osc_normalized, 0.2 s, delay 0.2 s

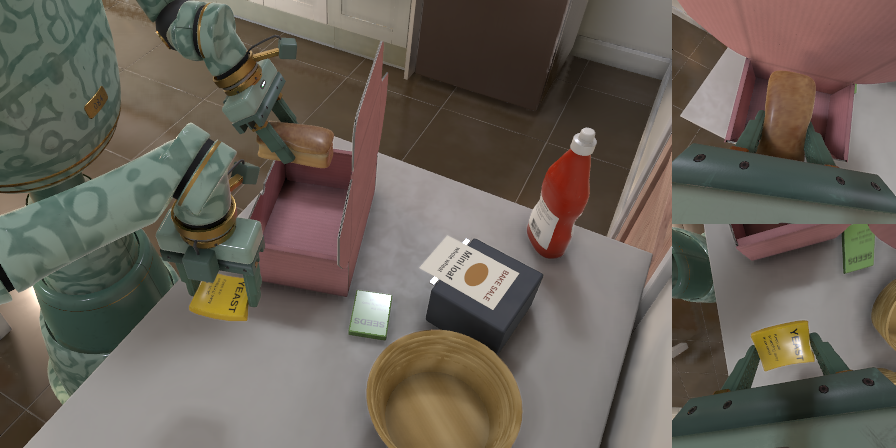R 432 -259 157, 1 0 -100, 100 -1 1, 69. L 445 25 167, 54 -2 -84, -2 -100 0, 49. Base. Camera 662 -670 781, -14 66 -74, 98 21 0

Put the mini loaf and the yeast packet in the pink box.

[0.000, 0.000, 0.000, 0.000, 0.000, 0.000, -0.26, 0.082, 0.006, -0.126, 0.000, 0.000, 0.000, 0.13, 0.000, 0.000, 0.000]
